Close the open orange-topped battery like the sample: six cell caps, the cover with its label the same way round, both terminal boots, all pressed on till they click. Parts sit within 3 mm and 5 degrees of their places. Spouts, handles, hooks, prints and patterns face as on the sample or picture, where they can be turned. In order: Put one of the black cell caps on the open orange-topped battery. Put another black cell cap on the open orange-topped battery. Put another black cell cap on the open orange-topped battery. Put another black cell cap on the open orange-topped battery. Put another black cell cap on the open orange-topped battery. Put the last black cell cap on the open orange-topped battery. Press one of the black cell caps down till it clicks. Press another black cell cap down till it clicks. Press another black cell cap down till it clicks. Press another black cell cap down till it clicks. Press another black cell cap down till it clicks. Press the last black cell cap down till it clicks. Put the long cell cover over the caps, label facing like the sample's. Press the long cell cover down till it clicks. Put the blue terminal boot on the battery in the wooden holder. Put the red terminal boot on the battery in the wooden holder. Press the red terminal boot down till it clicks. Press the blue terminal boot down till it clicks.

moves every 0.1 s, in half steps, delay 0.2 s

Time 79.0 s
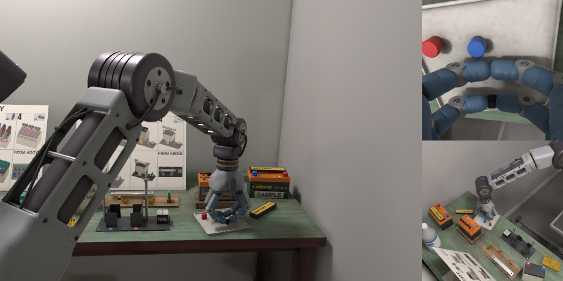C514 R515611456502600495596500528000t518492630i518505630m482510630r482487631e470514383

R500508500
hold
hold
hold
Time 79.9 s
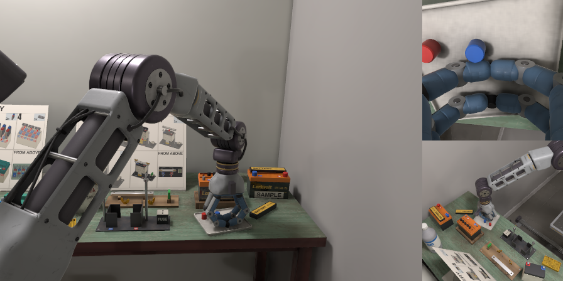C514 R515613456502600495596500528000t518492630i518505630m482510630r482487631e470515383

hold
R500500500t500503499i500496498m500495498r500505498
Rt500505497i500492495m500491495r500509495
Rt500506497r500510495
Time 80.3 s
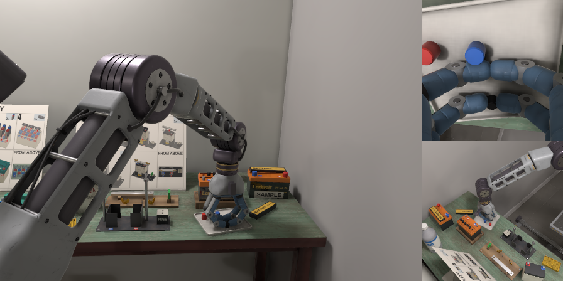C514 R515614456502600495596500528000t518492630i518505630m482510630r482487631e470515383

Ri500492495
Rr500509495
hold
Rt500504497
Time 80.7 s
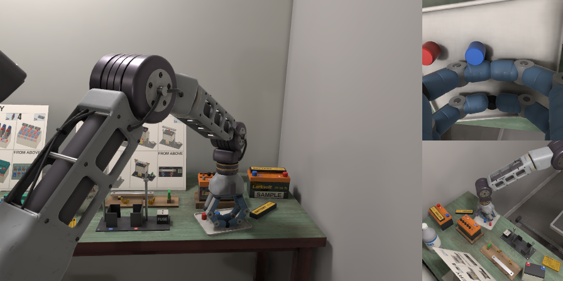C514 R515614456502600495596500528000t518493630i518505630m482510630r482488630e470515383

Rt500499499i500499498m500496498r500505497
Rt500493500i500508500m500502499r500499499
Rt500490501i500513501m500506501r500496500
R500498500t500491501m500507501r500495501
Rt500495501
Rm500502500
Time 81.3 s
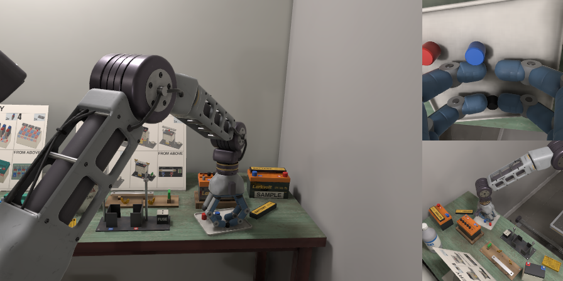C514 R515614456502600495596500528011t518486630i518513630m482513630r482486630e470515383

hold
Rt500501500
Ri500499500r500501500
hold
R500498500504500501500
R500496498511500504500
R500496498519500505500
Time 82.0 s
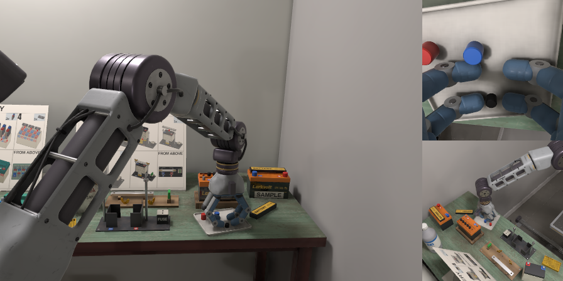C514 R515613456502600495596500528017t518483631i518517630m482517630r482484631e470515383

R498496498525500508500
R500496498530500510500
R499494496532500510500
R499496496534500509500
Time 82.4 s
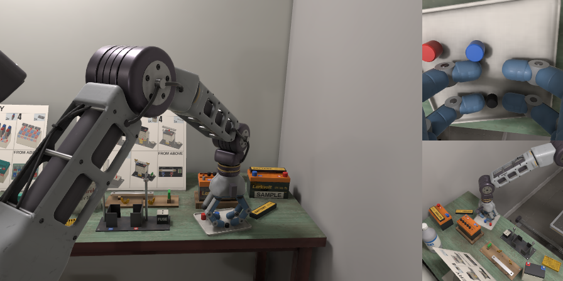C514 R514613456498600506596500528017t518483631i518516630m482517630r482484631e470511379

R499496496534500509500
R502500498532500510500
R500500498525500508500
R502500498517500506500
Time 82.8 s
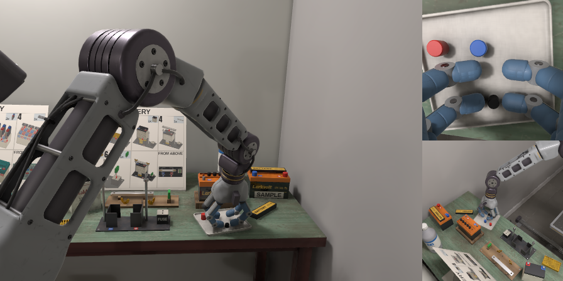C514 R514612456492595529596500528017t518483631i518516630m482517630r482484631e471506371

R500500498508500503500r500499500
R500502500504500501500
R500502500
Rm500500501
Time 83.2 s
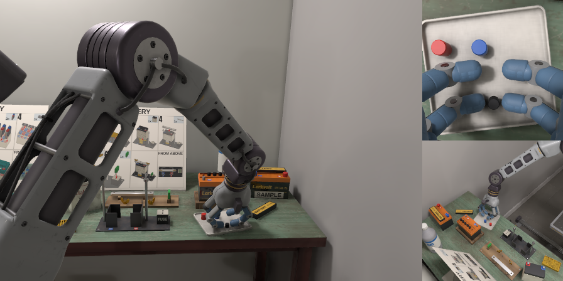C514 R514611456488590541596500528017t518483631i518516630m482517630r482484630e472504367

Rr500499501
R500500498
hold
R500500498
Rm500501501
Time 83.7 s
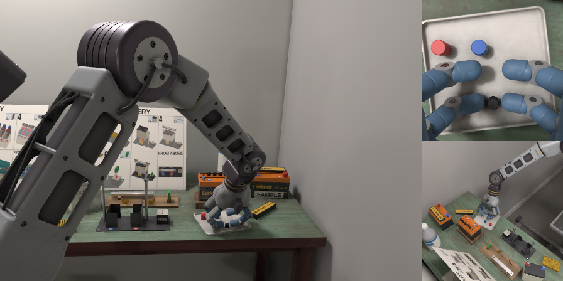C514 R514611456488590542596500528017t518483631i518516630m482516630r482484630e472504367

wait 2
Rt500503500i500498500m500498500r500503500
Rt500505500i500495500m500495500r500505500
Rr500505500
Rt500504500i500495500m500495500r500505500
Rt500503500i500495500m500499500r500501500
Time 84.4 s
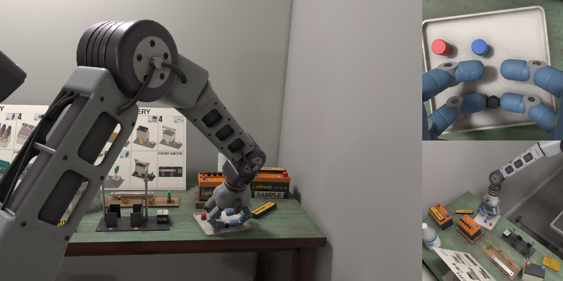C514 R514611456488590542596500528011t518487631i518514630m482514631r482486631e472504367

Rt500503500i500495500
Rt500503500i500495500m500500499r500500499
Rt500504500i500495500
Rt500504500
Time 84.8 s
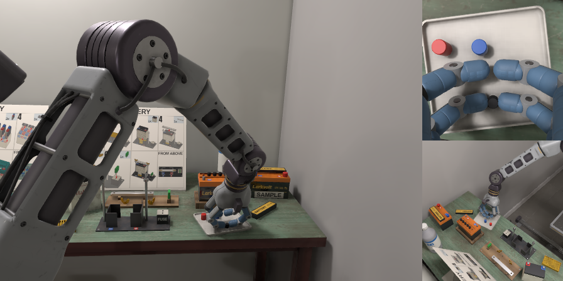C514 R514611456488590542596500528001t518491631i518508631m482513631r482487631e472504367

Rt500500499i500499499r500501499
Rt500500498i500497497m500496498r500504498
hold
R500494502500502500500t500502499m500496499r500504499
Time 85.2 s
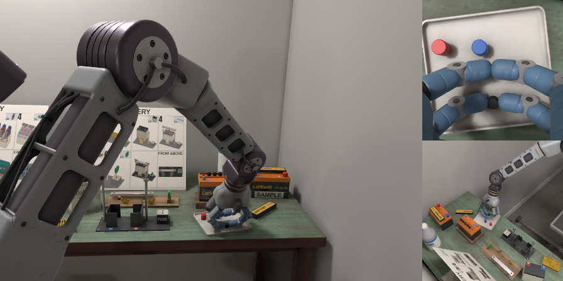C514 R514611456488590542596500528000t518492631i518506631m482513630r482487630e472504367

R499478506500508500500i500497499
R496464513500516500500
R490458526500526500500
R487458536500534500500
